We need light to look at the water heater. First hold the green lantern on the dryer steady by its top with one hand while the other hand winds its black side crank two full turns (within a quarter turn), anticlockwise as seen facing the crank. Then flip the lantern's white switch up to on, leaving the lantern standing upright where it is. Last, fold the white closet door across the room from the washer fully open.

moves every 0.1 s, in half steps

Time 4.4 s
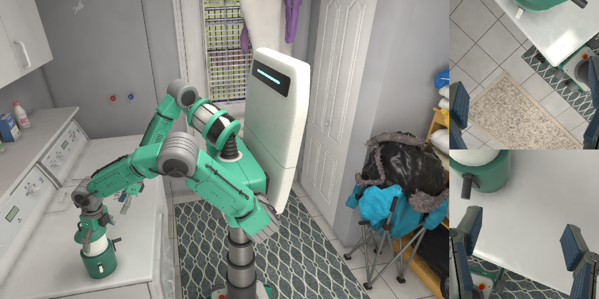C528 R381695492450583476460502592080e456585528 L383680432487599511535494593110e467592414

R502504498498500502492e484500516 L502500502500502500497
R513524477495498511500e433508554 L488498513501512504500
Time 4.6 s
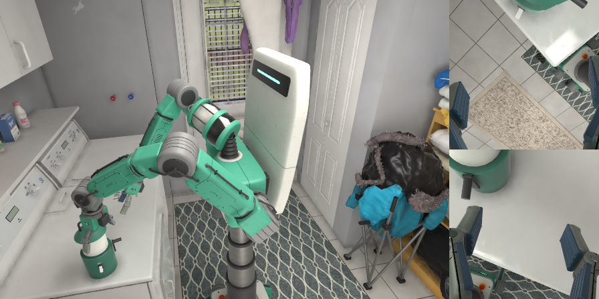C528 R381695491450583476460503592080e455585529 L383680432488599511536494593110e467592413

R524548453493494523485e380532576 L474494527503524506496
R532570439494494532500 L463492536503532508500
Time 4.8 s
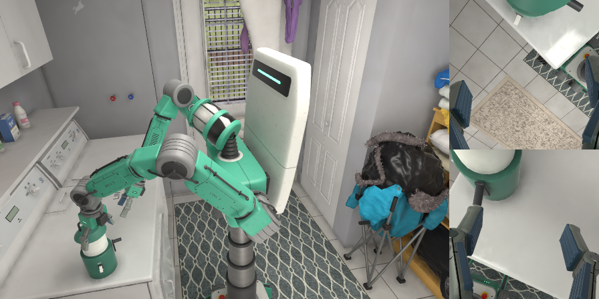C528 R383698485445578470457505590073e446586535 L381679434486598514543494590106e465593412

R534574440494496533488 L459494537503534508500
R530554437488494529500 L461492537505536511500
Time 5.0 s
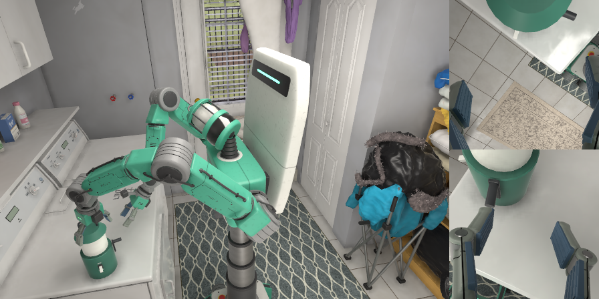C528 R385706480437571469456500590061e432595536 L376678438485598516554494584106e462596412

R529538445489494523500 L468490534505536511496
R523524465494496515500 L468488534505534511500
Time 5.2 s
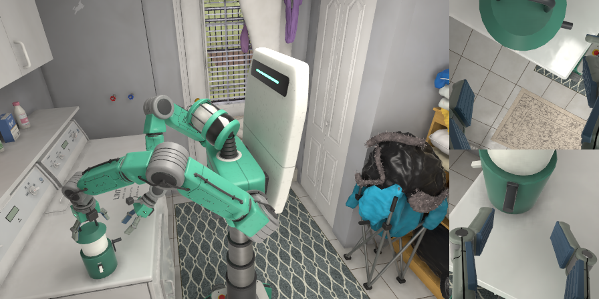C528 R388710474432564465454500589061e428601531 L372677442484597520565495575102e459599411

L465490536505534511500
R502502498498498502500 L463492536505534511500
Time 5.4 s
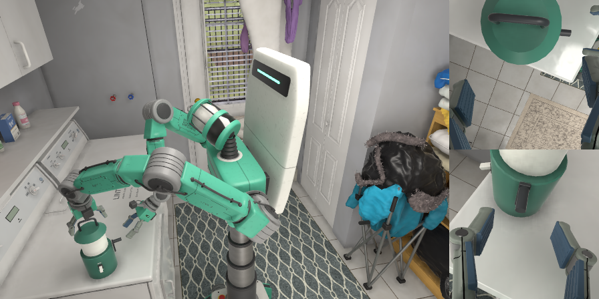C528 R389712472430562464454499589061e428603528 L368676445484596524574496567102e456602411

L465494536505534509500
L470494535503530508500
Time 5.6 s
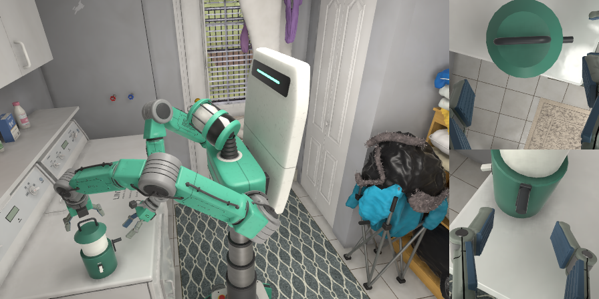C528 R389712472430561463453500588061e427603529 L364675449484595527582498557102e453606411

R502502502 L476494527503524506497
L488496517501514504497
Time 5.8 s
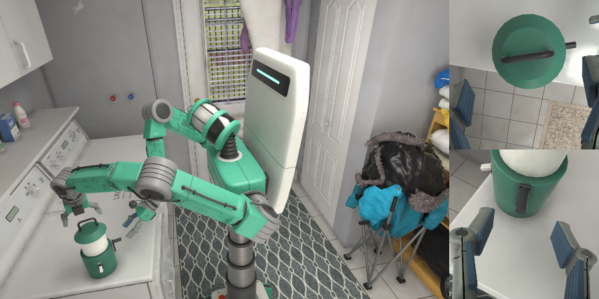C528 R389712472430561463453500588061e427603529 L361674452484594529587499549102e450609412

hold
hold
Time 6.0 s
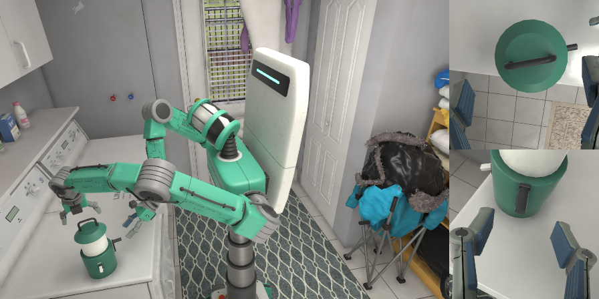C528 R389712472430561463453500588061e427603529 L360674452484594530588500547099e450610412

hold
hold
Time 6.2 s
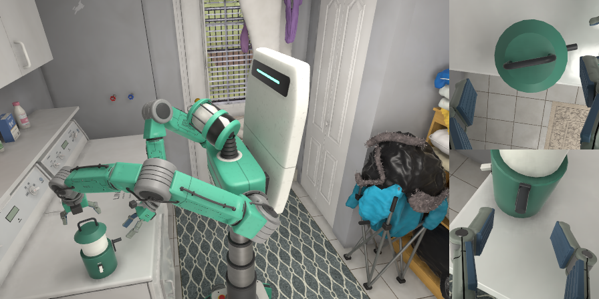C528 R389712472430561463453500588061e427603529 L360674452484594530588500547099e450610412

L502502500
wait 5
R504502502 L506502503
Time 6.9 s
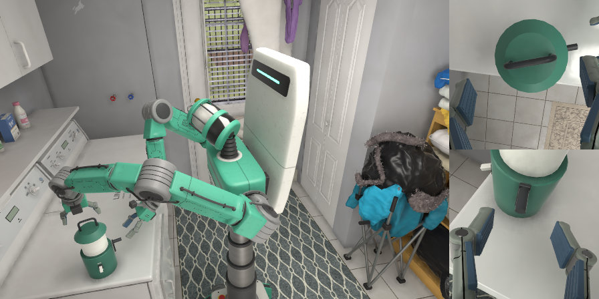C528 R389712472430561463453500588061e427603529 L360674452484594530588500547099e450610412

hold
R504502500
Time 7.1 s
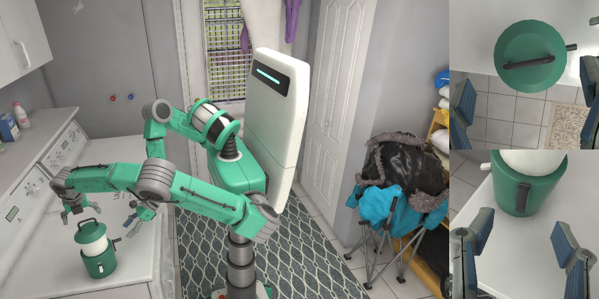C528 R389712472430561463453500588061e427603529 L360674453484594530588500547099e450610412

hold
hold
R493508495500500500492 L501518506
